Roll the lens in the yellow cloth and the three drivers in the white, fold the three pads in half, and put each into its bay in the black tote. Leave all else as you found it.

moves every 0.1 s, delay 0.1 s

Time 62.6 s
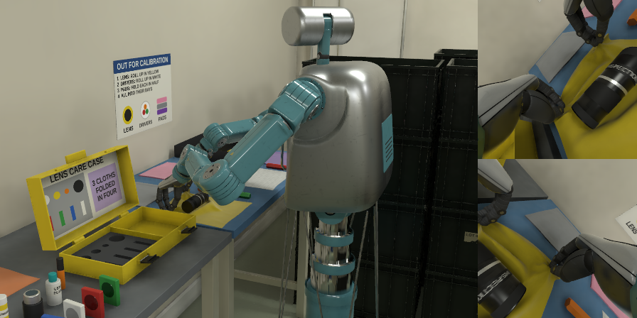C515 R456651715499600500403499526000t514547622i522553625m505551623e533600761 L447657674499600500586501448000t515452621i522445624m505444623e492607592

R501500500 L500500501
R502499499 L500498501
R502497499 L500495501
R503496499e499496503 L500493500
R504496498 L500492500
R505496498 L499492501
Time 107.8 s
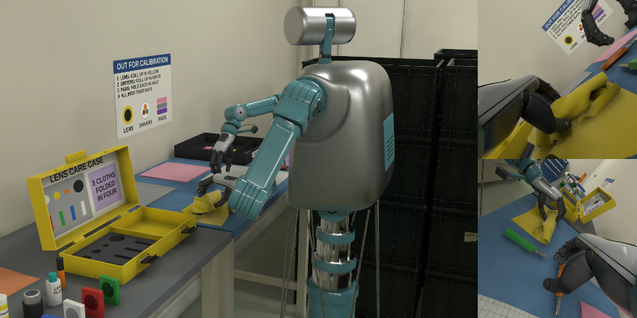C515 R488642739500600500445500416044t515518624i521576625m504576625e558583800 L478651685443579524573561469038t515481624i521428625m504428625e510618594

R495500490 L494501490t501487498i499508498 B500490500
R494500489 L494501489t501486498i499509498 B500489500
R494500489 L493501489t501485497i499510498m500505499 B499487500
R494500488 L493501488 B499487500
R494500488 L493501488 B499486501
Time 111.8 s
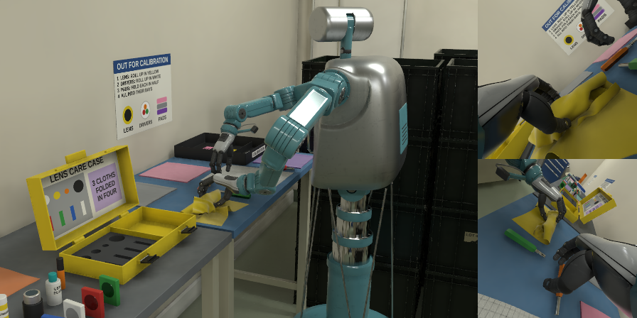C515 R488642739500600500446500416044t515518624i521576625m504576625e550586810 L478651685443579524573562469038t515480624i521427626m504428626e534581612

hold
L500500500
hold
hold
L501501500
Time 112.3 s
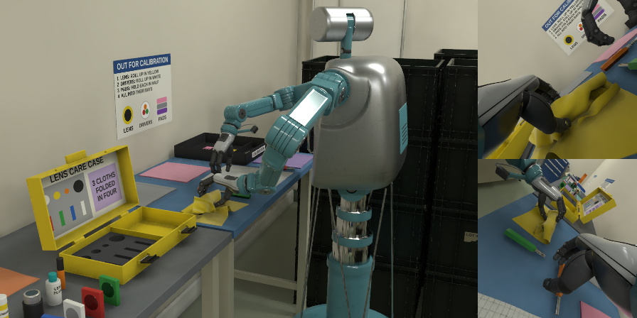C515 R488642740500600500446500416044t515518624i521576625m504576625e550586810 L478651685443579524573561469037t515480624i521428625m504428626e534581612

L502501499
L504501498
L505501498
L506501498
L506501497t501489499i500508499m500504499
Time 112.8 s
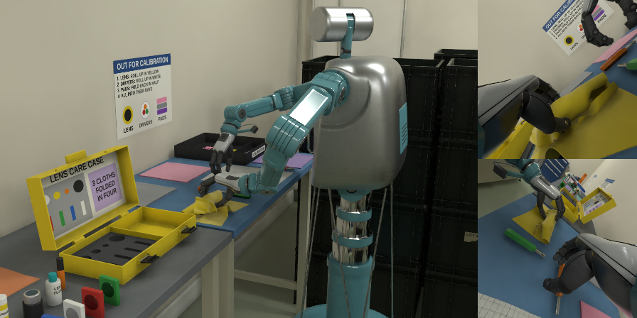C515 R488642740500600500446500416044t515518624i521576625m504576625e550586810 L480651685443579524572562469036t515479624i521428625m504428626e535580612

L506502497t500495499i500505499m500502499
L505503497t500497500m500503499
L505503498t500497499
L504503498t500497500
hold
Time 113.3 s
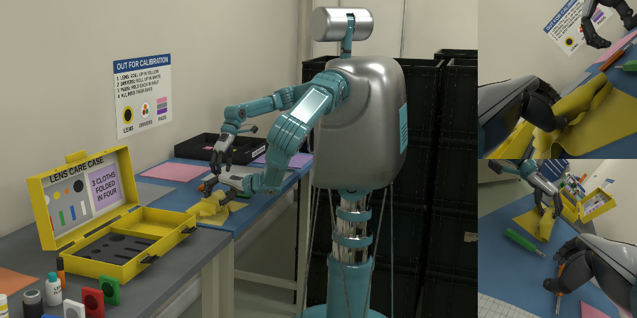C515 R488642740500600500446500416044t515518624i521576625m504576625e550586810 L482650684443578524572562469029t516473623i521430625m504429625e535579611

L501504499
Li500505500m500503500
hold
Lt500498500
Li500506499m500504500
Lt500499500
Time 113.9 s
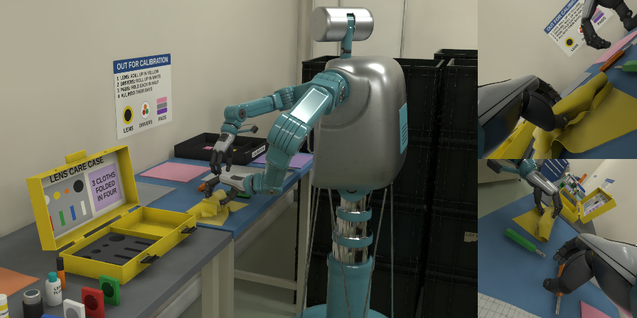C515 R488642740500600500446500416044t515518624i521576625m504576625e550586810 L483650683442578524572563469027t516472624i521430626m504430625e535579611

Lt499504501i500503500m500502500
Lm500502500
Lt499503500
Lm500503500
hold
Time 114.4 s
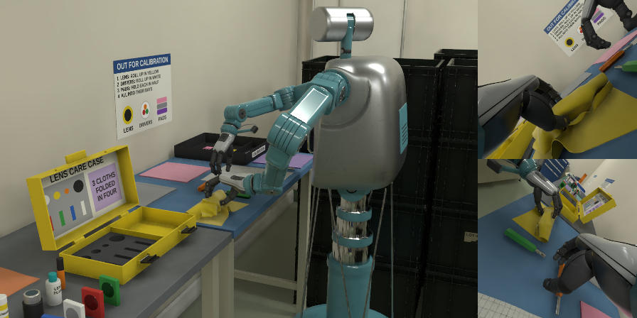C515 R488642740500600500446500416044t515518624i521576625m504576625e550586810 L483650683442578524572563469031t515475625i521430626m504429626e535579611

Lt500499500
hold
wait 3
L501504499t500501500
L502503499499500498500t500502500i500502499m500502499
L503502499t500507500i500495499m500496499
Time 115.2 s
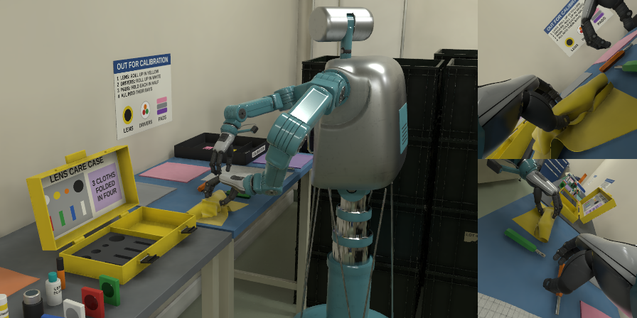C515 R488642740500600500446500416044t515518624i521576625m504576625e550586810 L483650683442578524572563469030t515474624i522430626m504429626e535579611

L502501499499500498500t500503500i500499499m500499499
L502500499499500497500t500507500i499494500m500494500
L501497499t500503500i499497500m500497500
L501496499499500498500t500508500i500492500m500492500
L500496500499500498500t500502500i500498500m500499500
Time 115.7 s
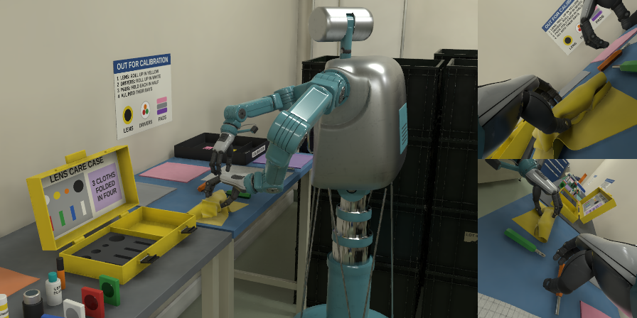C515 R488642740500600500446500416044t515518624i521576625m504576625e550586810 L484650683445580523574560469043t515482624i521424625m504424625e535577610

L500496500499500496500t500506500i500495500m500495500
L499495500498500495500t500502500i500499500m500499500
L498494501497500492500t500508500i500493500m500493500
L497494501495500490500t500502500i500498500m500498500
L496493501494500487500t500506500i500494500m500494500
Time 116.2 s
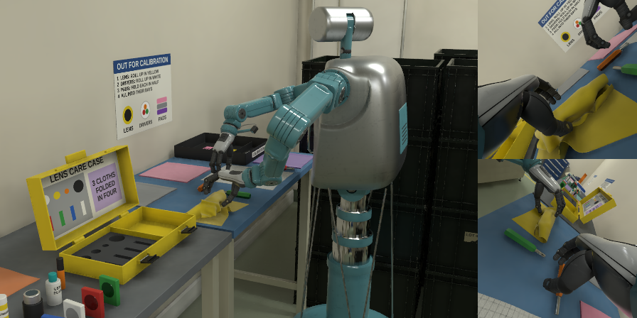C515 R488642740500600500446500416044t515518624i521576625m504576625e550586810 L484647683452586520579552467055t515488624i521418625m504418625e535573609

L496493502494500484500t500502500i500498500m500498500
L495493502493500484500t500507500i500493500m500493500
L495494502493500484500t500507500i500494500m500494500
L495495502493500484500
L495497502494499484500
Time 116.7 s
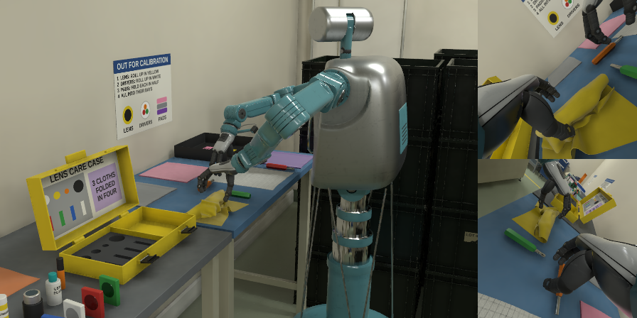C515 R488642740500600500446500416044t515518624i521576625m504576625e550586810 L482644683477597509589524462071t515496625i521410626m504410626e534567609

L494499502494499484500
L494499503493500483500
L494499503493500483500t500499500
L494500503493500483500
L494500503494500484500
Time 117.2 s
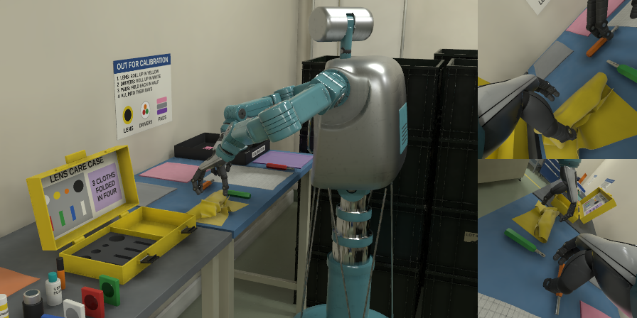C515 R488642740500600500446500416044t515518624i521576625m504576625e550586810 L480643684507600496592492462076t515499624i521408625m504408625e529571613

L494500503494500486500
L495500503495500489500
L497500502497500492500
L499500501498500496500
hold
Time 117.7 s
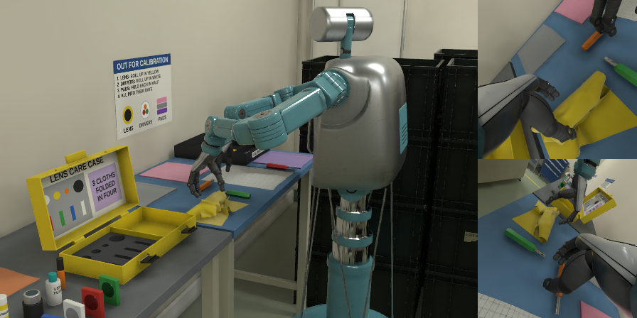C515 R488642740500600500446500416044t515518624i521576625m504576625e550586810 L478643685530594487587467464075t515498624i521408625m504408625e522578620

hold
L500500500500500500500
L500501500500500499500
L499503500499500497500i500501500m500501500
L498506501498500494500
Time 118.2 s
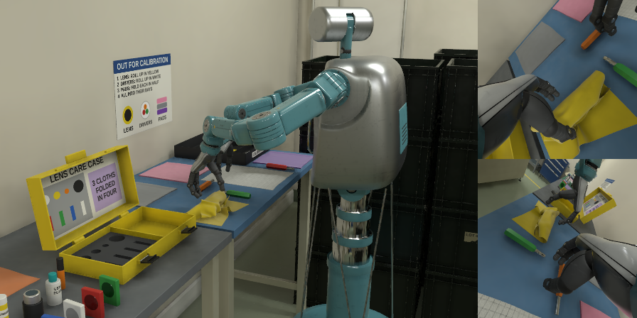C515 R488642740500600500446500416044t515518624i521576625m504576625e550586810 L479643685532594486586465464075t515498624i521408625m504408625e521578620

L498508501497501491500
L499510501496501490500
L499510501496500490500t501496500i500503500m500501500
L499509502496500491500t501500500i501500500m501500500
L499508501497500493500t500496500i500503500m500502500
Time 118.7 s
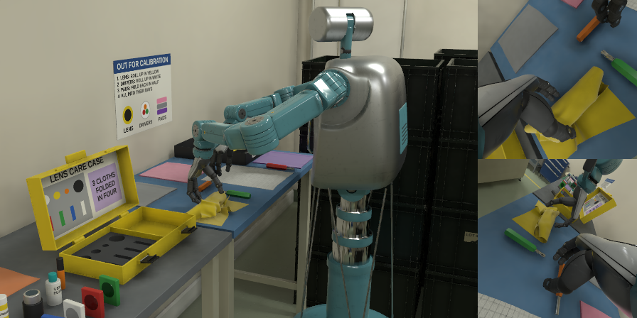C515 R488642740500600500446500416044t515518624i521576625m504576625e550586810 L478648685548586480579449466072t515496624i521410625m504409625e517583627

L499507500498500496500t500498500m500503500
L500505500t500496500m500501500
L501504500t500499500i500502500m500502500
L502503499500500501500t500496500i500504500m500505500
L503502499501500502500t500496500i500505500m500508500
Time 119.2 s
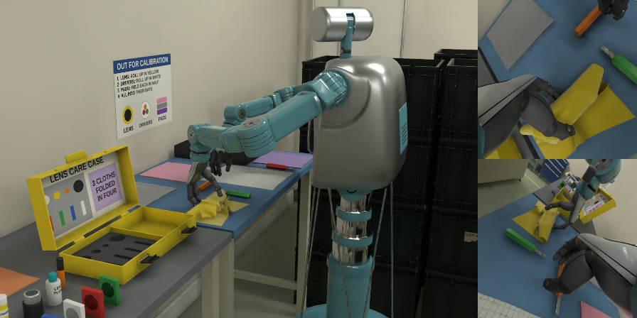C515 R488642740500600500446500416044t515518624i521576625m504576625e550586810 L479651686552583478576444467066t515494624i521413625m504412625e515585630

L503502499501500502500t500496500i500505500m500505500
L503502498t500494500i500507500m500505500
L502501499500500501500t500490500i500505500m500505500
L502501499t500496500i500505500m500505500
L501501500501500501500t500496500i500505500m500505500
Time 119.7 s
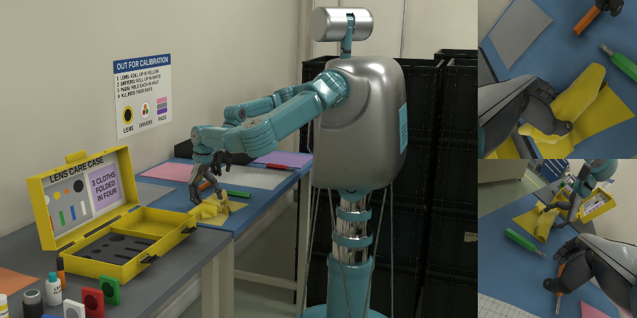C515 R488642740500600500446500416044t515518624i521576625m504576625e550586810 L480651685549584479578446467048t515484625i521421625m504421626e516585628

L500500500t500499500i500501500m500501500
Lt500494499i500504499m500502499
Lt500488498i500508499m500504499
Lt501487498i500509499m500505499
Li500509499m500505499
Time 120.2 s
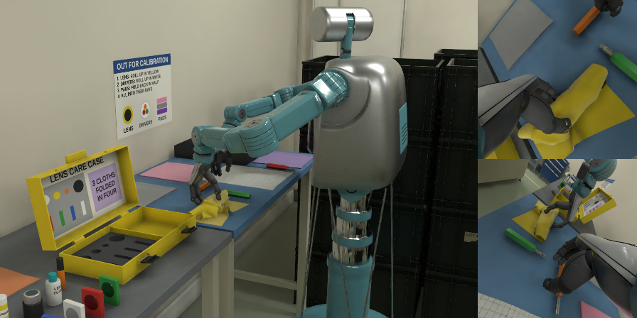C515 R488642740500600500446500416044t515518624i521576625m504576625e550586810 L480651685549585480578447466040t515480624i521424625m504425625e517585628

Lt501488498
Li500509499m500505499
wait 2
L502500499501500504500i499509498
L504499498503500508500t500487497
L505499497504500510500
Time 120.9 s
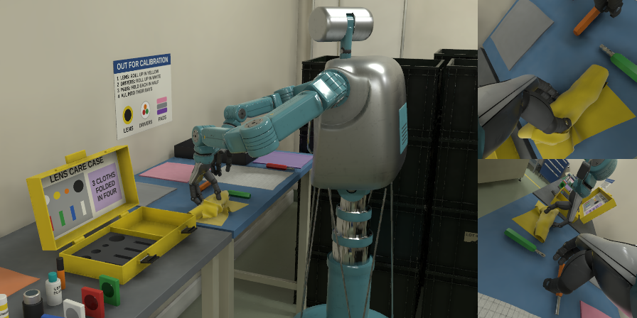C515 R488642740500600500446500416044t515518624i521576625m504576625e550586810 L480651685547586480579449466039t516480624i521425625m504427625e517584627

L505499497505500511500t500487498
L506499498506500512500
L506498497506500513500
L507499497506500515500i500509499
L507499497506500515500
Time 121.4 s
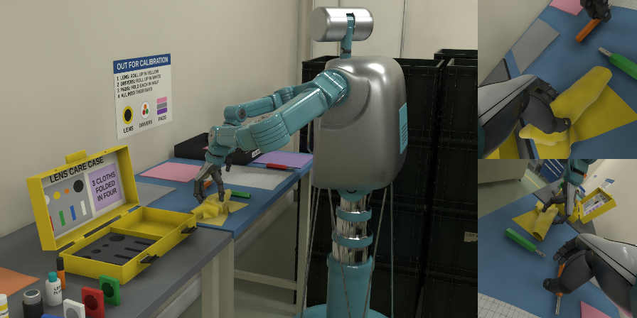C515 R488642740500600500446500416044t515518624i521576625m504576625e550586810 L482650684527596489588471462038t515480624i521426625m504427625e524579618

L507499496507500515500
L507500496507500516500t501486497m500505499
L508501497507500517500
L508501497507500517500i500510498
L508501497508500516500
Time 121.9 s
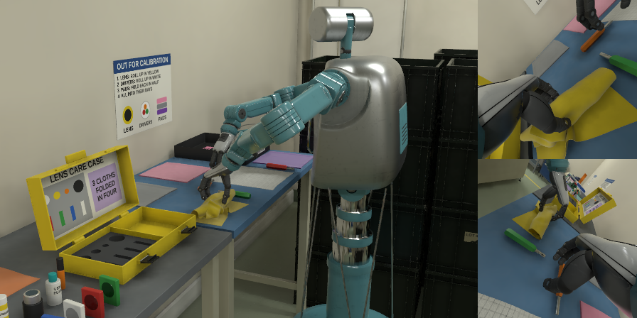C515 R488642740500600500446500416044t515518624i521576625m504576625e550586810 L484650683497600500592503461038t515479624i521426625m504427625e532571611

L507502497508500516500
L507502497507500516500
L507502497507500516500
L506502497506500515500
L505502498506500514500
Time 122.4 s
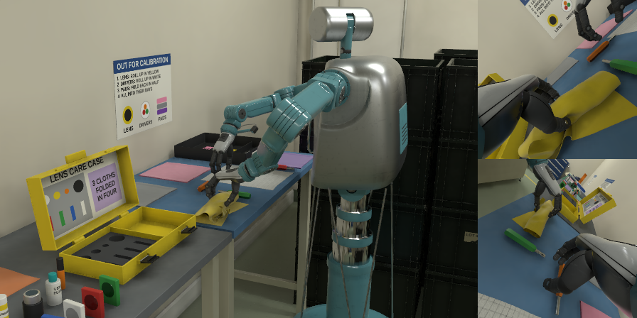C515 R488642740500600500446500416044t515518624i521576625m504576625e550586810 L487650682468594514586535463037t515479624i521427625m504428625e535569609

L505503498506500513500
L504503498505500513500
L503503498505500511500t500492499i500506499
L502503498504500509500t500496500i500503500m500502500
L501503499502499506500
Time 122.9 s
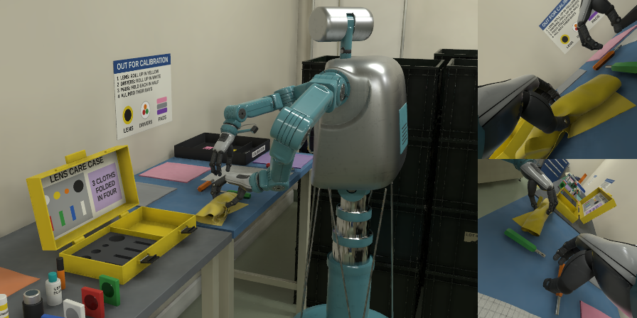C515 R488642740500600500446500416044t515518624i521576625m504576625e550586810 L489650681448582523575557467032t515476623i521429625m504429625e537575609

Li500504500m500502500
Lt501496499
L499502500500500500500t501495499m500503499
hold
L499502499
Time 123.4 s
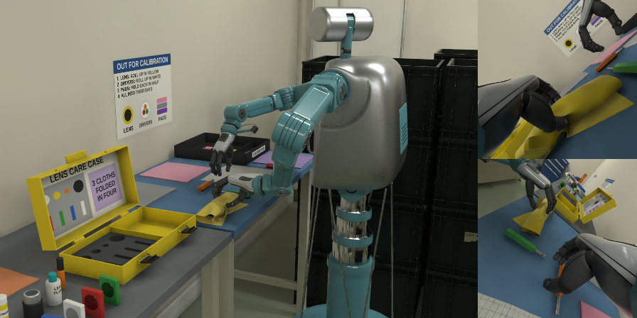C515 R488642740500600500446500416044t515518624i521576625m504576625e550586810 L490650681443579524572562469032t515476624i522428626m504428625e538577609

L499501499t500497500i499503499m500502500
L500500499t500502500i499500499m500499500
L501500499500500499500t500509501i500493500m500493501
L501499499t500505500i500497500m501497500
L502497499499500499500t500508500i500493500m501493500
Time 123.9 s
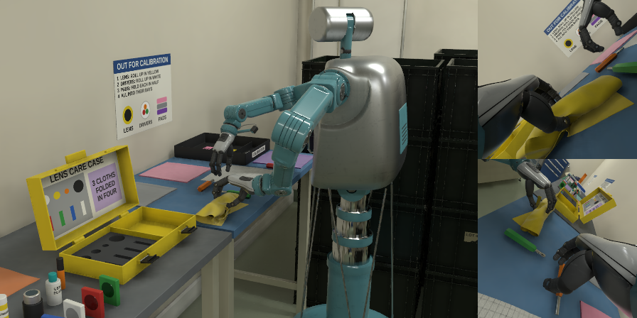C515 R488642740500600500446500416044t515518624i521576625m504576625e550586810 L490650681444579525573561469036t515478624i521427625m504427625e538577609

L502497499499500498500t500502500i500499500m500499500
L501497499499500498500t500507500i500494500m500494500
L500496499499500498500t500502500i500498500m500498500
L500496500498500497500t500507500i500493500m500493500
L499495500498500495500t500502500i500498500m500498500
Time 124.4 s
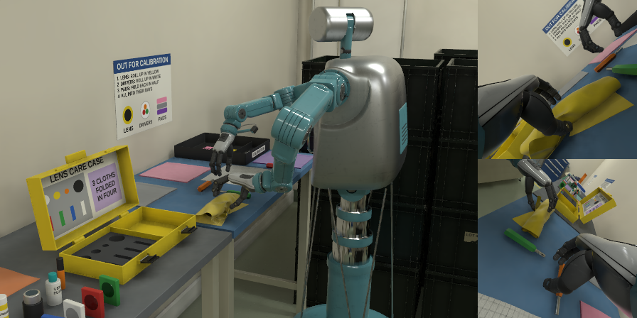C515 R488642740500600500446500416044t515518624i521576625m504576625e550586810 L491648680447581523575558468052t515487624i521420625m504420625e538574608

L498494501497500492500t500507500i500494500m500494500
L497494501495499489500t500502500i500498500m500499500
L496493501494500487500t500507500i500493500m500493500
L495492501494500485500t500502500i500498500m500498500
L495493502493500484500t500507500i500494500m500493500
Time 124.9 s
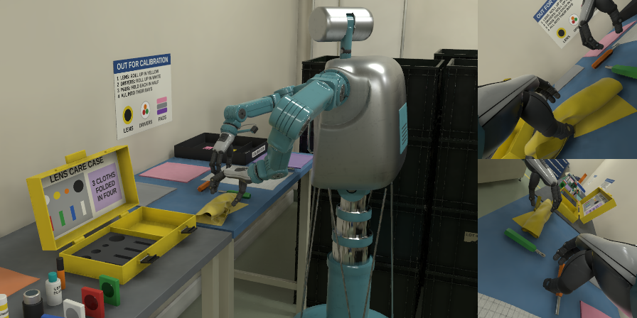C515 R488642740500600500446500416044t515518624i521576625m504576625e550586810 L491646680461591517583542464064t515493624i521414625m504414626e536566608

L495494503493500483500i500495500
L495495502493500484500i500496500
L495497502493500484500
L495499502493500484500
L494499503494500484500
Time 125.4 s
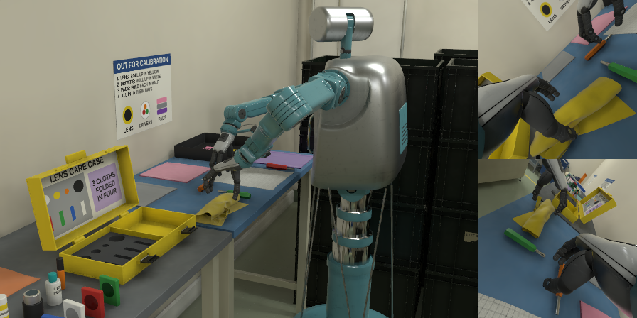C515 R488642740500600500446500416044t515518624i521576625m504576625e550586810 L489643681489599504591511461077t515499624i521407625m504407626e535562608

L493500503493500483500
L494500503493500483500
L495500503494500484500e486519512
L495500503494500486500
L495500503495500489500
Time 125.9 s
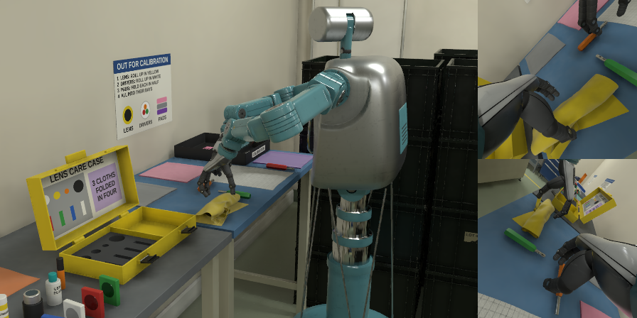C515 R488642740500600500446500416044t515518624i521576625m504576625e550586810 L486643682519598492590479461077t515499624i521407625m504407625e530571612

L497501502496500492500
L498500501498500496500
hold
L500500500500500500500
hold
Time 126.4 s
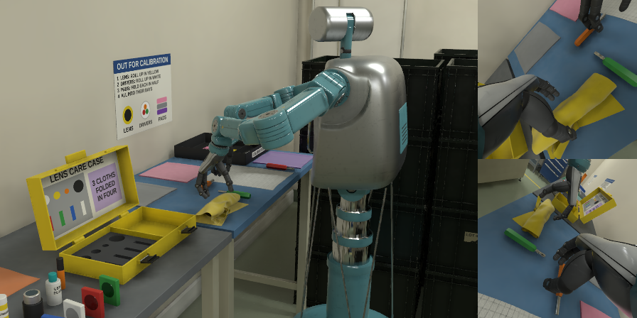C515 R488642740500600500446500416044t515518624i521576625m504576625e550586810 L485643683531594487586466463077t515499624i521407625m504407625e526577616

L500501500500500499500t500499500
L499503500499500497500i500501500m500501500
L498506500497500494500
L497508501496500491500
L497509502496500490500
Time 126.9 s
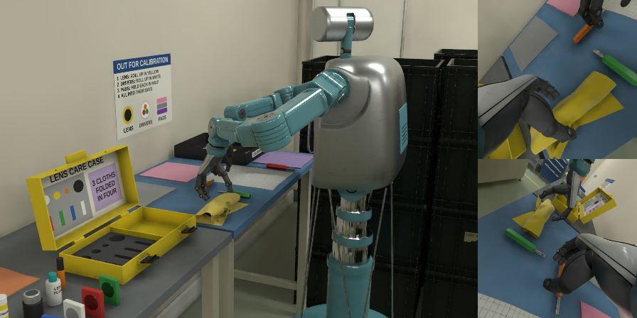C515 R488642740500600500446500416044t515518624i521576625m504576625e550586810 L485644682538591484584459464076t515499624i521408625m504408625e524579618

L498510501496500490500
L498510501496500491500
L499509501497500494500t501499500i500501500m500501500
L499507501498500496500t501497500i500503500m500503500
L500505500i500502500m500501500
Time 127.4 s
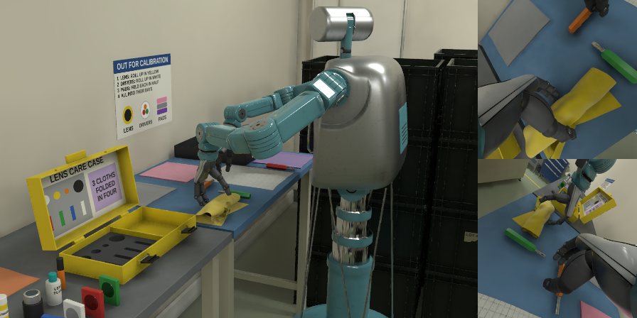C515 R488642740500600500446500416044t515518624i521576625m504576625e550586810 L485649683551583479576444467075t515498624i521408625m504408626e520585625

L501503500t500492500i500505500m500503499
L502503499500500501500t500496500m500504500
L502503498501500502500t500493500i500507500m500507500
L503502498501500502500m500505500
L503501499501500502500t500493500i500507500m500507500
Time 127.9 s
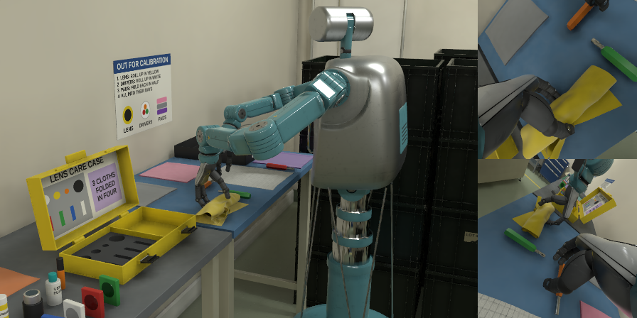C515 R488642740500600500446500416044t515518624i521576625m504576625e550586810 L485651682551583479577445467060t515491624i521416625m504415625e520586625

L502501500t500496500
L501501499500500501500t500496500i500505500m500505500
Lt500497500i500505500m500505500
Lt500496500m500505500
Lt500496500i500503500
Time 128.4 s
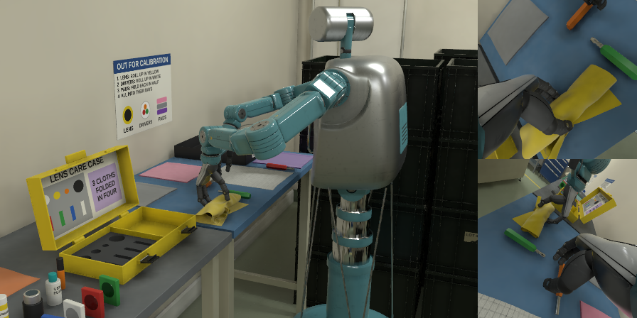C515 R488642740500600500446500416044t515518624i521576625m504576625e550586810 L486651682549585479578447467046t515484624i521424625m504423625e521585624

Lt500496500i500505500m500505500
Lt500496500
Lt500495500
Lt500494499i500504499
Lt500488498i500507499m500504499
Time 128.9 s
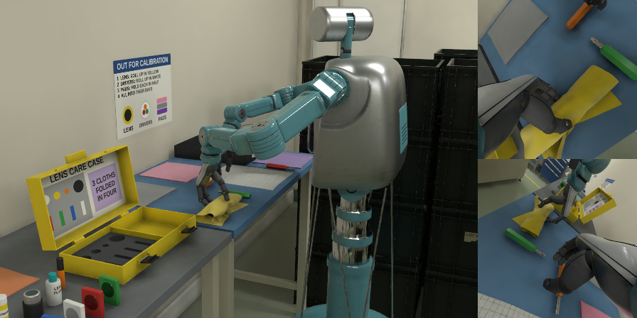C515 R488642740500600500446500416044t515518624i521576625m504576625e550586810 L486651682549585479578447467041t515482625i521427626m504426626e521585624

Lt501484497i500510498m500506498
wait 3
L501501500m500505499
hold
hold
L502500499502500504500
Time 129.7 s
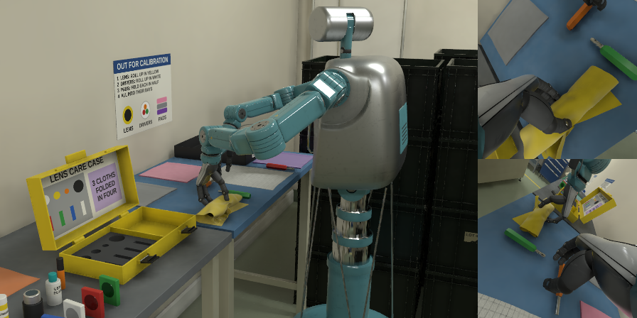C515 R488642740500600500446500416044t515518624i521576625m504576625e550586810 L486651682549585479578447467039t515482625i522428625m504427625e521585624

L504499498504500508500
L505499498504500510500
L505499498505500511500
L506499497506500513500
L506499497506500514500
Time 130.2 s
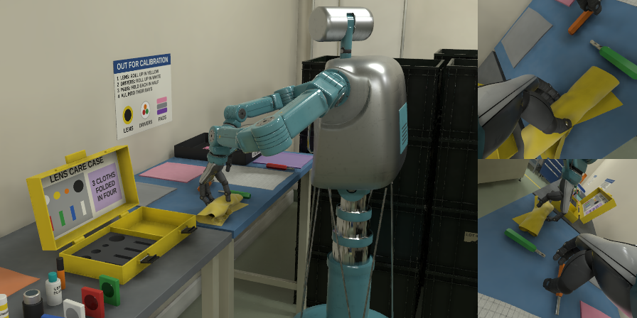C515 R488642740500600500446500416044t515518624i521576625m504576625e550586810 L487651682537592484584460464039t515482625i522428625m504427625e525581618

L507499497506500514500
L507499497506500515500
L507499496507500516500
L507499496507500516500
L508500497507500516500
